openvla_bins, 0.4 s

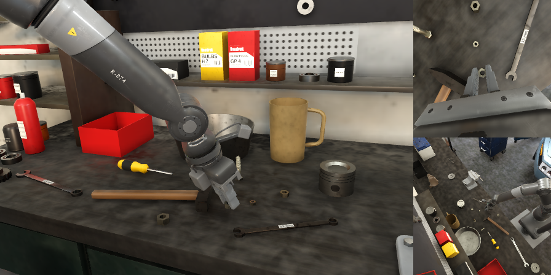R 48 134 734, 39 76 52, 58 24 -78, 18. Camera 1279, -5 -94 -33

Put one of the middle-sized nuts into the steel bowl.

114 65 161 128 119 124 3
